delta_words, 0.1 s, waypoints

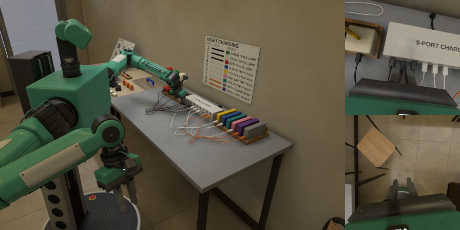R -114 507 486, 19 97 -17, -68 0 -74, 25. L 87 672 1514, 40 88 26, 54 1 -84, 15. Base. Camera 723, 0 45 89, 100 -1 0

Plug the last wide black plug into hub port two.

R right 1 away 1 tipaway 0 L right 12 up 2 away 8 tipright 1 close 15 B500500500
